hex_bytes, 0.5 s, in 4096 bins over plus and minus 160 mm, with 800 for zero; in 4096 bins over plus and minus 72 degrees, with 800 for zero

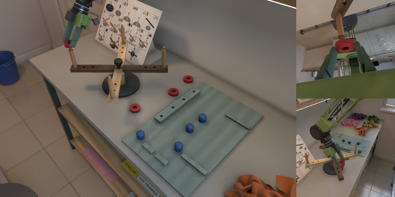R -343 541 907, -43 81 -40, 68 0 -73, 47. Base. Camera 773, -1 69 72, 100 2 0

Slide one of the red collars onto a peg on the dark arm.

8C07BF92D8008008009AC800800800
